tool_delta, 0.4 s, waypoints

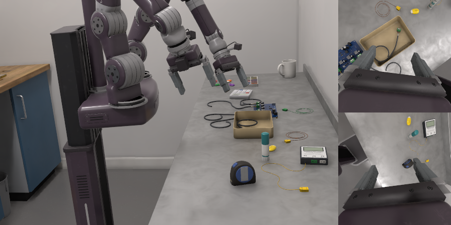R 59 326 1322, 33 93 18, 91 -26 -33, 94. L 232 438 1715, 31 85 -43, -81 -1 -59, 94. Base. Camera 614, -2 29 96, 100 8 0

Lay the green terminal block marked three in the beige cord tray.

done
